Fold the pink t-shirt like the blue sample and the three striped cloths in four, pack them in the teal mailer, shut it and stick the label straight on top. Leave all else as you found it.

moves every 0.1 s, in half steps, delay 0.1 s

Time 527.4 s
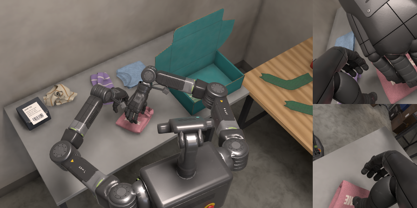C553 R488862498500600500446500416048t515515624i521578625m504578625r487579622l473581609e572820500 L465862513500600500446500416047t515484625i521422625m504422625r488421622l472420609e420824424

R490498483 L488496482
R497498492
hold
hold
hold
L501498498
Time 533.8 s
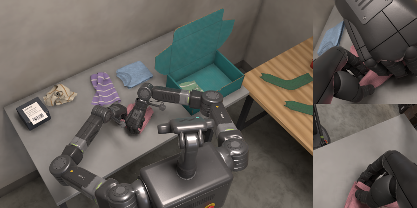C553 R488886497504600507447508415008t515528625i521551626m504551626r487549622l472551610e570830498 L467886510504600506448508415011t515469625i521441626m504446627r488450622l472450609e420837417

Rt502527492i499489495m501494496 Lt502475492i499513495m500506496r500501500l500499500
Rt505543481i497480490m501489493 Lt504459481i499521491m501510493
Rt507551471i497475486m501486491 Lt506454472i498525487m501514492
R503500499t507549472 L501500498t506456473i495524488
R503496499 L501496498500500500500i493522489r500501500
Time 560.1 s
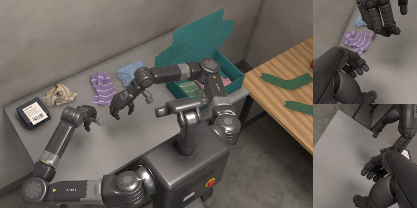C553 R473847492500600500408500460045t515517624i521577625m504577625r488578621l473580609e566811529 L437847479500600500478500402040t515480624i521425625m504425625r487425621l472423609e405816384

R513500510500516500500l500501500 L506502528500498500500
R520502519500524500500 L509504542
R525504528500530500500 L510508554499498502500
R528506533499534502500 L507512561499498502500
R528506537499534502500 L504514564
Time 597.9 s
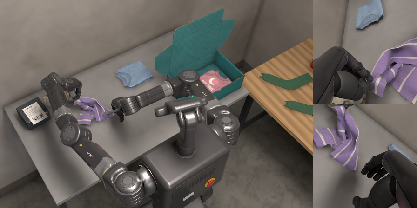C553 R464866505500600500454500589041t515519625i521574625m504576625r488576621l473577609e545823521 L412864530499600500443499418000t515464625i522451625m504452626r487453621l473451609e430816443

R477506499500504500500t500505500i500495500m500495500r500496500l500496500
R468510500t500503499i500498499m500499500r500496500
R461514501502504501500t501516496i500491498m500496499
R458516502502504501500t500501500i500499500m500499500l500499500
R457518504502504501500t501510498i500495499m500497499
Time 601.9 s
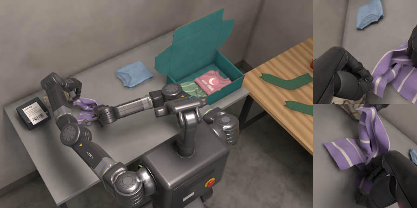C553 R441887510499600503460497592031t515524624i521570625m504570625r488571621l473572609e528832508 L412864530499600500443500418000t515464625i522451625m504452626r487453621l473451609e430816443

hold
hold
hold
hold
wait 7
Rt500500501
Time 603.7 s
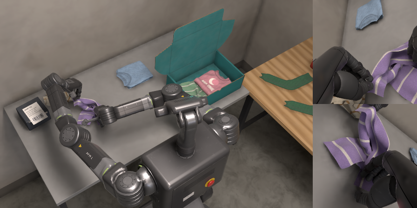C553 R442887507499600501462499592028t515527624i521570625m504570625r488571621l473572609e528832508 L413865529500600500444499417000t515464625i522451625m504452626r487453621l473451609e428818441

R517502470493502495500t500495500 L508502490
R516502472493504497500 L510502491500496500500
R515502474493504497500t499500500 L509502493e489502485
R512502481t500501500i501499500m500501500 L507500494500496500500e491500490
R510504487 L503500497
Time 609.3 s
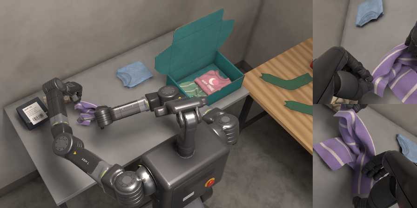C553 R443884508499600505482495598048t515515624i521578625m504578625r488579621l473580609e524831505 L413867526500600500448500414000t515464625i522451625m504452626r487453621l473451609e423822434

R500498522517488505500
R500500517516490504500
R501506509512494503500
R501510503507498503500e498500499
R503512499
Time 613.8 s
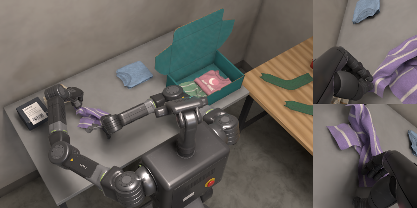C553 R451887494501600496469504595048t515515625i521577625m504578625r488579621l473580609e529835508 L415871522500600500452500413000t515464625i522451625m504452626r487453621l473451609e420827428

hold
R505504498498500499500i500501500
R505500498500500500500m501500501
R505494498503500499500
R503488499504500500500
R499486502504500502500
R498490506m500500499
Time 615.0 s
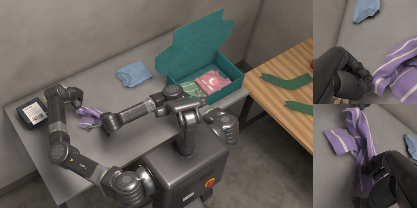C553 R449885499500600500469501595048t515515625i521578625m505578625r488579621l473580609e529833509 L415871522500600500452500413000t515464625i522451625m504452626r487453621l473451609e420827428

R493496523
R495498517e501490503
R500498511
R502498505
hold
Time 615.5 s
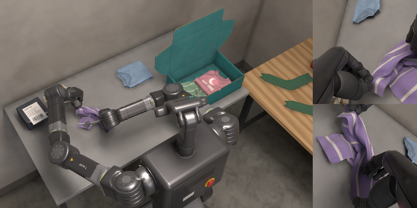C553 R448885503500600500469500595048t515515625i521578625m505578625r488579621l473580609e529831509 L415871522500600500452500413000t515464625i522451625m504452626r487453621l473451609e420826428

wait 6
Rt500501500l500499500
R502498501502494501500t501504499i500499500r500494500l500495500
R501498503504488502500t501513498i500494499m500497499
R500500506506484502500t500503500i500499500m499499500r500497500l500498500
R500502506505482504500t501510499i500494500m500496500r500497500l500497500
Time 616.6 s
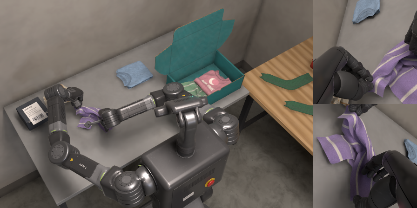C553 R448885504500600502464498593038t515523624i521574625m505577624r488574621l473576609e531831510 L415871522500600500452500413000t515464625i522451625m504452626r487453621l473451609e420826428

R501510503505484504500t500495501i500501501m500499501r500502500l500502500
R502518501504490502500
R503516499502496501500l500503500
L503498499
Rt500496500
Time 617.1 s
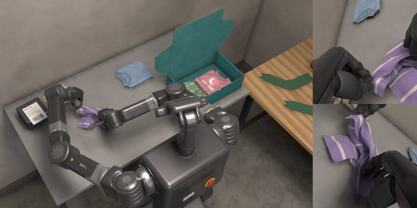C553 R447887504498600504456495590039t515521624i521575626m504575625r488576621l473578609e532832511 L415871522500600500452500413000t515464625i522451625m504452626r487453621l473451609e420826428

hold
Rt500495501
Rt500502501i500494500m500495500r500496500l500495500
Rt500503501
Rt500504501i500493500m500495500r500496500l500495500
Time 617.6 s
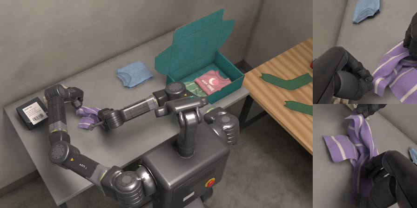C553 R447887504498600504456495590034t515522624i521571626m504572625r488573621l472574609e532832511 L415871522500600500452500413000t515464625i522451625m504452626r487453621l473451609e420826428

Rt500504500i500493500m500495500r500496500l500495500
Rt501505500i500493500m500495500r500496500l500495500
Rt501506500i500493500m500495500r500496500l500495500
Ri500493500m500495500r500496500l500495500
Rt500506500i500493500m500495500r500496500l500495500
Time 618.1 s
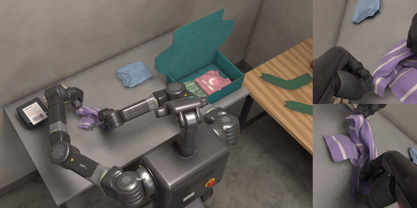C553 R447887504498600504456496590021t515527625i521560626m504564626r488567621l472567609e532832511 L415871522500600500452500413000t515464625i522451625m504452626r487453621l473451609e420826428

Rt500506500i500493500m500495500r500496500l500495500
Rt500506500i500493500m500495500r500496500l500495500
Rt500506500i500492499m500495500r500496500l500495500
Rt501506500i500493498m500494500r500496500l500495500
Rt501506500m500494500r500496500l500495500
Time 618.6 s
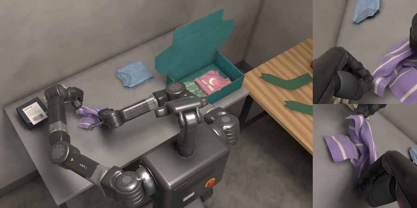C553 R447887504498600504456495590002t514535625i521548625m504556626r488561621l472559609e532832511 L415871522500600500452500413000t515464625i522451625m504452626r487453621l473451609e420826428

Rt501506500m500494500r500496500l500495500
Rt501507499m500494499r500496500l500495500
Rt501508499m500494499r500496500l500495500
Rt501509499r500496500l500495500
Rr500496500
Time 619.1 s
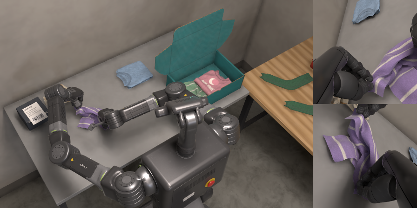C553 R447887504497600504456495590000t514538626i521547625m504548625r488554621l472551609e532832511 L415871522500600500452500413000t515464625i522451625m504452626r487453621l473451609e420826428

Rt501509499r500495500
R504508502t502520492i499491496m500496497r500494500
Rt505536481i498482491m501491495
Rt508550469i496474485m501486492
hold
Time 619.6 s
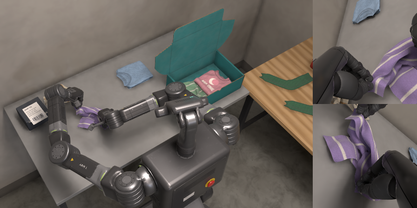C553 R447887504498600504456495590000t514543625i521548625m506548625r488547622l472549609e532832511 L415871522500600500452500413000t515464625i522451625m504452626r487453621l473451609e420826428

Rt508547471
hold
hold
Ri495475486
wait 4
R504504500500500500500
hold
hold
hold
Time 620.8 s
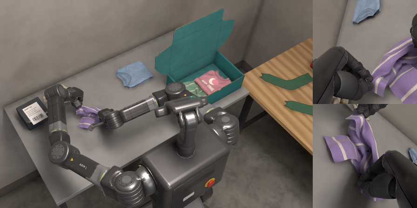C553 R447887504497600505456494589000t513547624i522548625m504548625r488547621l472549609e532832511 L415871522500600500452500413000t515464625i522451625m504452626r487453621l473451609e420826428

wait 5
R506498500
R506492500498498499500
R506482500498496499500
R505472498498496499500
R505470498498496499500
R505478498
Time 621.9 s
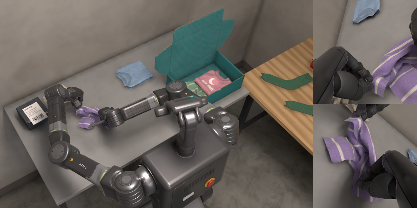C553 R448884504498600504453496588000t513547624i522548625m504548626r488547621l472549609e533830512 L415871522500600500452500413000t515464625i522451625m504452626r487453621l473451609e420826428

R504488500t502497501i499500500m500500499r500502500l500501500
Rt502496500i499502500m500502499r500504500l500504500
hold
Rt501500499i500501500m499501500
Rt502511496i500497499m500498499
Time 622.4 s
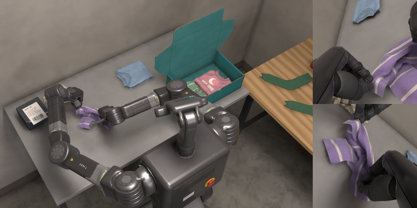C553 R448882504498600503453496588000t513542624i521548625m504550625r488551621l472553609e534830513 L415871522500600500452500413000t515464625i522451625m504452626r487453621l473451609e420826428

Rt502510497i500499499
Rt502505499i500502500m500499500
Rt502502499i500503500
hold
Rt502502499i501503501m501500500
R502496501t501495501i502511503m500508501r499507501l499507501
R502496501502500501500t501481501i503524503m500519501r499516501l498518502
R501494503503500503500t501472500i501531501m500528500r500525500l500527500
R503492503507500505500t501477499i500524499l501521499
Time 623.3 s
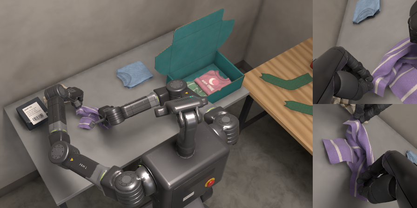C553 R448882504498600504453495588030t514524625i524569628m504568626r487567622l470571611e534830513 L415871522500600500452500413000t515464625i522451625m504452626r487453621l473451609e420826428

R502490505509502506500i498513498m500513499r501511499l501512498e498490504
R501490507511502505500r500507500l501506499
R499490508512502507500i499501499r500505500
R499494508512502507500t501500500i499500499
R499494508514502508500
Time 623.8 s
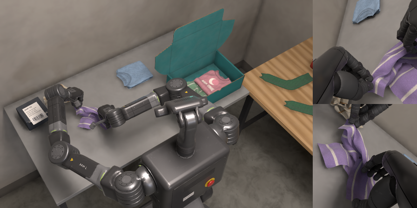C553 R447880507493599513455485588055t515511624i522582626m504581625r488582622l472584609e533828513 L415871522500600500452500413000t515464625i522451625m504452626r487453621l473451609e420827428

R499498508514500508500
R499500508512500507500
R499502508510500506500
R500502506509500504500
R500502504509500504500
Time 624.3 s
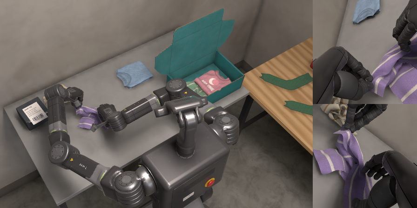C553 R446880509488597523456474586054t515512624i521582625m504581625r488582622l472584609e533829513 L415871522500600500452500413000t516464625i522451625m504452626r487453621l473451609e420827428

R501502503
R499502502503500503500
R500510500
R502518501
R503520499
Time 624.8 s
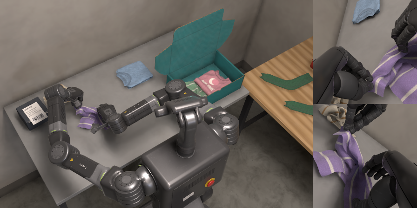C553 R445883510486596526456471585054t515512624i521582625m504581625r488582622l472584609e533831512 L415871522500600500452500413000t516464625i522451625m504452626r487453621l473451609e420827428

R503518499
R503512499
hold
hold
hold
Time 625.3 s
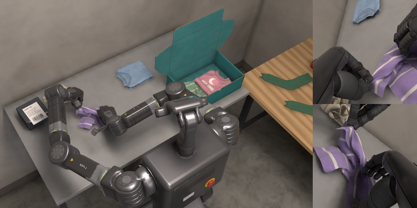C553 R445885510486596525456471585053t515513624i521582625m504581625r488582622l472584609e533832512 L415871522500600500452500413000t516464625i522451625m504452626r487453621l473451609e420827428

R504504500
R505504498t500499501
R506506491501498498500 L503498499
R508506486499496497500t500498501
R510506480495496496500e500498500 L503500499
R512506477493496497500t501494500e501498503 L503502499
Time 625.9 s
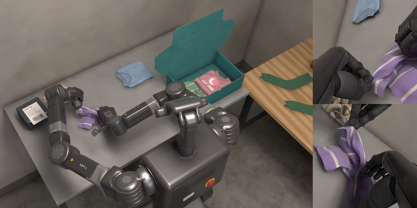C553 R446885507487596524454473585049t515517625i521582625m504581625r488582622l472584609e533832512 L415871522500600500452500413000t516464625i522451625m504452626r487453621l473451609e420827428

R511506474493494497500t500492500 L503502499
R511506472491492494500t501492500 L503504499
R514506471490492494500t501491500 L503502499500498500500
R513508473490492494500t501492500 L503504499
R512508475488492493500t500492500 L503504497502498501500
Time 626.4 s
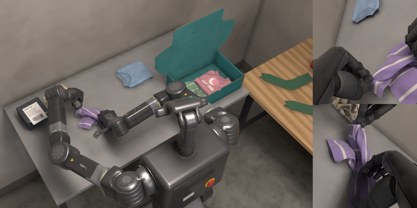C553 R448886502489598517449480584053t515514624i521582625m504581625r488582622l472584609e534832513 L415872522500600500452500412000t516464625i522451625m504452626r487453621l473451609e420827427

R512510477487492490500 L503506497502498501500
R509510482487494490500 L503504497500496500500
R506510485487494490500 L503502497
R505510489489496491500 L503500497
R505510493490496492500t501497500 L503500497499498502500
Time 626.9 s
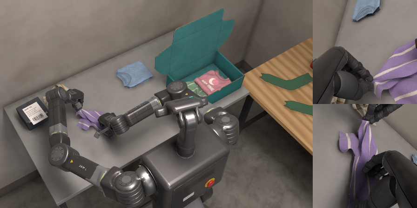C553 R449887497496600505444494582057t515510624i521582625m504581625r488582622l472584609e534832513 L415874521500600500454500411000t516464625i522451625m504452626r487453621l473451609e419829426

hold
R505506498497498497500t501503500i500498500m500499500r500496500l500495500
Rt500510500i500496500m500497500r500494500l500494500 L504498500
Rt501515499i500493499m500496499l500495500
Ri500494500m500495500r500496500l500497500
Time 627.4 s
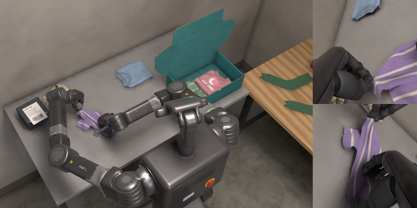C553 R449887496499600501442499582051t515514624i521579625m504581625r488577622l472579609e534832513 L415874521500600500455499411000t516464625i522451625m504452626r487453621l473451609e419829426

Rt500507500i500496500m500495500r500496500l500496500
Rt500501500i500497500r500495500l500495500
Rt499500500m500496500r500495500l500495500
Rm500496500r500496500l500496500
Rt500499500
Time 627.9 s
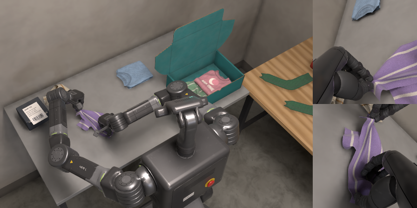C553 R449887496499600501442498582037t516523623i521573625m504576625r488570622l472573609e534832513 L416874521500600499455499411000t516464625i522451625m504452626r487453621l473451609e419829426

Rl500498500
Rt500502500i500497500m500497500r500499500
Rt501516497i500490499m500494500
Rt503532490i499482496m500489498
Rt504539482i499477493m500485496r500498500l500498500
Rt503529485i499481493m500485496r500495500l500495500
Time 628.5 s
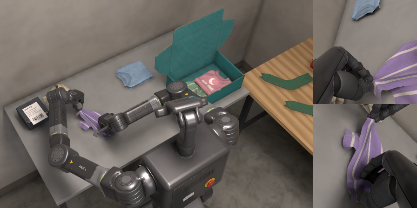C553 R449888496499600502442498582000t517547617i520560623m504564623r488568622l472570609e534832513 L416875521500600499455499411000t516464625i522451625m504452626r487453621l473451609e419829426

R503502499t503520489i500482493m500489497r500493500l500493500
Ri500480493m501491498r500493500l500493500
R503502499t504517491i499479493m501491498r500494500l500494500
R504502502t503516491i497479492m501490498r500495500l500495500
R501502503t504518490i497478491m500490497r500496500l500496500
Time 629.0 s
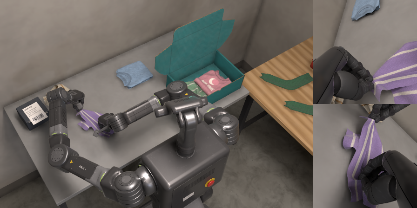C553 R449888497499600501442498582000t516553615i521559624m504558623r488559622l472561609e534832513 L416874521500600500455499411000t515454622i522453625m505458623r487453621l473451609e419829426

R500502504t505519489i500477490m500489497r500496500l500496500 Lt507465476i496524486m501508495
R500502504t505520488i499476490m501489496r500496500l500497500
R498504504t504521487i497476489m501489495l500497500
R500504506t505522486i498475489m501488495r500497500l500497500 Lt506472483i497517490m501502497r500496500l500496500
R500504506i498475488e498494499
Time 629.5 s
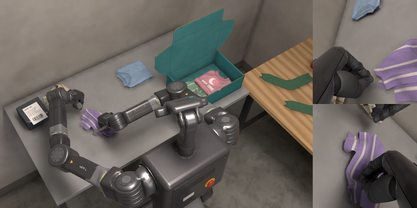C553 R448888497499600501442498581000t516553617i522557625m504556624r488553622l472555609e534832512 L416874521500600500455499411000t514453621i522452625m504457623r487452621l473451609e419829426

R500504506t505523485m501488494r500498500l500498500 Lt507468479i497521488m501504496
R500504506m501487494 Lt504476485i498518491m499503498
Ri498474487 Lt501483490i498515494m498502500
R501504503t505524484 Lt500491494i500511496m497499501
Lt500501498i499505499m499496502
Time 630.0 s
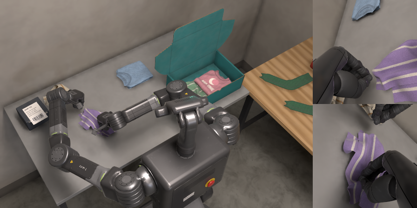C553 R448887498499600501442498582000t516553617i522557625m505555625r488551622l472553609e534831512 L416874521500600500455499411000t515451620i525452625m504455623r487449621l473447609e419829426

Rr500499500 Lt498510502i497496501m500495502
Rl500499500 Lt499510502i499497501
hold
Lt498508502
Lt498507502m499496502
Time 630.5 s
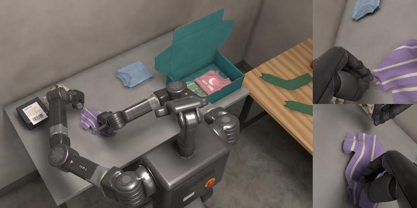C553 R447887499499600502442498582000t516553617i522557625m505555625r488550622l472552609e534831512 L416874521500600500455499411000t515455619i523448626m504452624r487449621l473447609e419829426

hold
R504502502 L502496501t499510502i500498500m500499501
R504496502498498499500 L501492498t500506502i500499500
R503486503498494499500 L501484498500498500500t501504502i499499500
R505470504498488499500 L502474496i499501500
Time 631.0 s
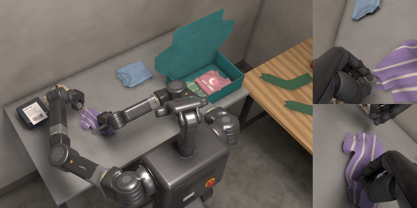C553 R447887499500600501442499581000t516553617i522557626m505556625r488550622l472552609e534830513 L415874521500600499455499411003t513466622i523448626m503449626r487449621l473447609e419828425

R507454505500484500500 L502464494500496500500t501499501m500501499
R510440508500478500500 L500456489502494501500t501498501
R513434512498472499500t505524484 L500452485502492501500t501498501
R517430518498466499500e539454536 L499450480500490500500t501497500i499501500m501500500e479478476
R523432522500462500500e548454537 L504450476498490499500t501495500e479476472
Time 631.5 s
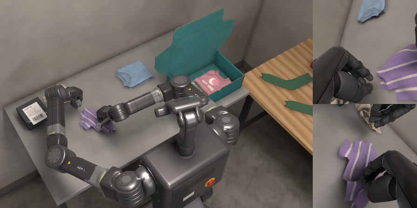C553 R449875501500600500428500570000t516554617i522557626m505556626r488550622l472552609e540823519 L415865519500600500459500409000t514464624i522449626m503450625r487449621l472447609e415825421

R526432526500460500500m500486493r501494497e553456535 L505450472500488500500
R530430527499460502500t505524484i497473487 L508450469500488500500t500496500
R533432524500462500500m499485492 L511450468500488500500t500496500
R534432523500464500500l500499500 L514450465500488500500t502487495i499508496m500504498
R534434523500464500500t505524484i496473487m500484492 L515448463500488500500t504470485i498518491m501509495
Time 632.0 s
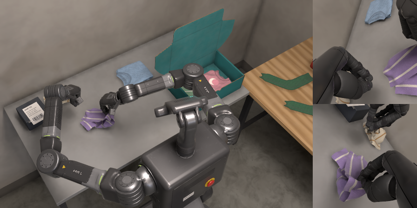C553 R456858507500600501408500540000t514556617i523555626m502556626r489544619l472552609e553813526 L416852511499600500470500405000t515459624i521450626m504450625r487449621l472447609e410820413

R535434525498464499500l501498500 L518448462500488500500t504474487i498515493m501507496
R535438525500466500500 L520448461498488499500t503484493i499510495m500504498
R534446523500470500500 L521454463498488499500t501495498i498504499m499501500
R529454518500476500500i496476487m502483491 L519460469500490500500t500504501i497498501m499500501
R524464514498482499500 L516468476500494500500
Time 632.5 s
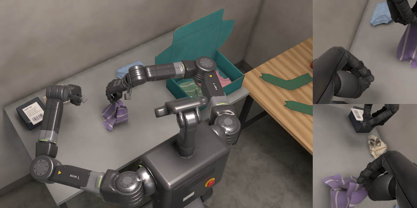C553 R464844513500600501401500514000t515557617i523554625m504557627r489544619l473550609e564807529 L420841502500600500479500402000t514456623i523450626m504450625r487449621l472447609e407816405

R516476509498488499500 L511478483500496500500
R510486506500494500500i496479489e510490502 L506488490m500500499
L504494495
hold
hold
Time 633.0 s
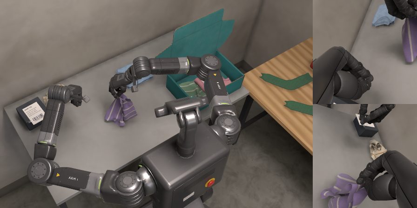C553 R466841514500600500400500509000t516557617i523551625m506558627r489544619l473550609e566806529 L421838500500600500481500402000t514458623i522450626m504450625r487449621l472447609e407815404

Lm500501500
hold
hold
hold
hold
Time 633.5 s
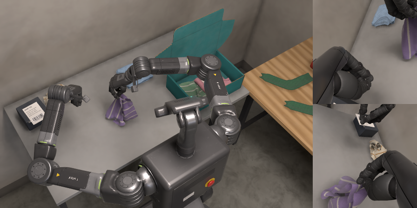C553 R466841514500600500400500509000t516557617i523551625m506558627r489544619l473550609e566806529 L421838500500600500481500402000t514458623i522450626m504450625r487449621l472447609e407815404

Lt501500500
R503496499 Li500499500l500499500
R503490499 L502498496t500508501i501491502m500492501r500492502l498492502
R504484500 L501498492503502499500t500523501i501476503m499480502r500483502l498482502
R506470500500502500500 L500498485504504500500t500531501i502466502m500471501r500474500l500474501
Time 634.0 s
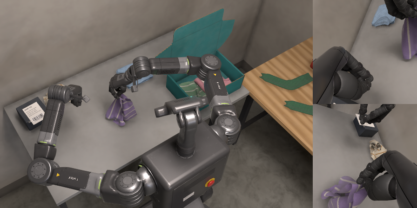C553 R466839514500600500400500509000t516557617i523551625m506558627r489544619l473550609e566805529 L421838499500600500481500402009t514466624i523444627m503442626r487441623l471439611e407815403

R508458501500504500500 L498498478507508499500t500524500i500477499m501480499r501481499l501479499
R509440499500506500500 L499496471510512497500t501513499i498488497m501486498r501489499
R511430500500508500500 L499496465514514497500i498494497m500493499r500492499l501493498
R511422500500508500500 L501498460517514496500t501501500m500496500l501496499
R511420500500508500500 L505498457520516493500
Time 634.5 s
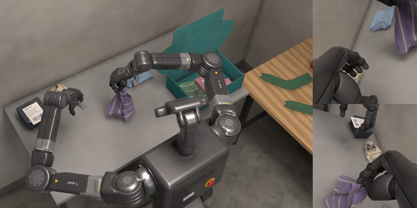C553 R468826515500600500401500514000t516557617i523551624m506558627r489544619l473550609e566798529 L421838493502599510472510405058t514490624i521417625m504417625r488418621l472415609e405818393

R512418498500508500500e494454493 L510500454521518491500t501499501
R512418498500510500500e497452492 L513502453523518492500
R510420497500510500500e493454491 L514506454523518490500
R509422499500510500500e494456489 L519510454524520488500i500501500e509512426
R507432499500508500500e496460490 L519510458522518489500
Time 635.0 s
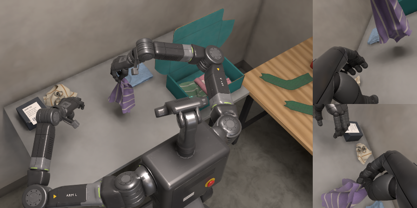C553 R470808514500600500402500521000t516557617i523551624m506558627r489544619l473550609e565787527 L423839483512596526460528413058t515489624i521417625m504417625r487417621l472415609e406822375

R507446499500506500500 L516506466519514490500
R507464499500504500500 L514506477514508493500
R506476500500504500500 L510502487509506495500
R504486502 L507500494
hold
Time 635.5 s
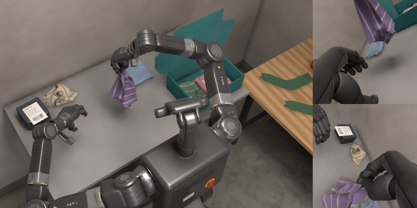C553 R470798514500600500403500526000t516557617i523551624m506558627r489544619l473550609e564782525 L426840477520591537455542421057t515489624i521417625m504417625r487417621l472415609e408823367

L503498499
hold
hold
hold
hold
